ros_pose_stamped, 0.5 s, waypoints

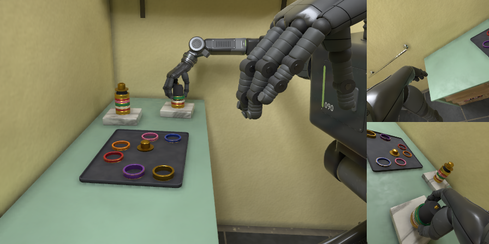R 423 -564 860, -3 12 -99, 94 35 2, 51, tips 15 14 124, 24 80 125, 7 80 126, -10 41 59, -21 41 54. L 395 300 1093, 0 0 -100, -100 0 0, 96, tips 15 12 123, 21 -106 124, 4 -106 125, -13 -107 122, -28 -104 102. Base. Camera 562 578 1179, -13 -92 -36, -99 13 2
right_pose: {position: {x: 0.4225, y: -0.5638, z: 0.8604}, orientation: {x: -0.568, y: -0.820, z: -0.042, w: 0.045}}
right_gripper: {position: 0.0513}
right_thumb: {thumb_x: 0.0151, thumb_y: 0.0139, thumb_z: 0.1243}
right_index: {index_x: 0.0240, index_y: 0.0804, index_z: 0.1252}
right_middle: {middle_x: 0.0066, middle_y: 0.0799, middle_z: 0.1257}
right_ring: {ring_x: -0.0102, ring_y: 0.0414, ring_z: 0.0590}
right_little: {little_x: -0.0214, little_y: 0.0407, little_z: 0.0536}
left_pose: {position: {x: 0.3951, y: 0.3003, z: 1.0927}, orientation: {x: 0.707, y: -0.707, z: 0.000, w: 0.000}}
left_gripper: {position: 0.0960}
left_thumb: {thumb_x: 0.0151, thumb_y: 0.0120, thumb_z: 0.1231}
left_index: {index_x: 0.0211, index_y: -0.1056, index_z: 0.1242}
left_middle: {middle_x: 0.0040, middle_y: -0.1062, middle_z: 0.1253}
left_ring: {ring_x: -0.0126, ring_y: -0.1069, ring_z: 0.1215}
left_little: {little_x: -0.0281, little_y: -0.1044, little_z: 0.1022}
base: {forward: 0.0000, left: 0.0000, turn_left: 0.000}

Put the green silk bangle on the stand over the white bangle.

right_pose: {position: {x: 0.4224, y: -0.5634, z: 0.8597}, orientation: {x: -0.568, y: -0.821, z: -0.042, w: 0.044}}
right_gripper: {position: 0.0491}
right_thumb: {thumb_x: 0.0160, thumb_y: 0.0139, thumb_z: 0.1243}
right_index: {index_x: 0.0240, index_y: 0.0795, index_z: 0.1252}
right_middle: {middle_x: 0.0066, middle_y: 0.0789, middle_z: 0.1257}
right_ring: {ring_x: -0.0105, ring_y: 0.0416, ring_z: 0.0589}
right_little: {little_x: -0.0208, little_y: 0.0408, little_z: 0.0534}
left_pose: {position: {x: 0.3949, y: 0.3004, z: 1.0927}, orientation: {x: 0.707, y: -0.707, z: 0.000, w: 0.000}}
